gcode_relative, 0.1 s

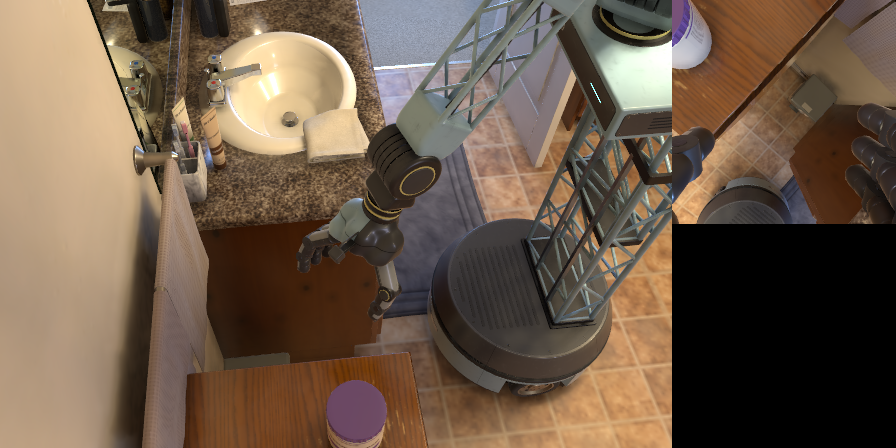R 672 461 274, 30 11 -95, 64 -76 12, 118, tips 0 -72 176, 30 69 178, 0 70 178, -30 69 178. Camera 739 998 1177, -6 -59 -81, -99 10 -1

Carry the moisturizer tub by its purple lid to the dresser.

G91 G1 X-0.9 Y-22.4 Z-3.7 A1.0 B-1.8 C-2.1 S118.4
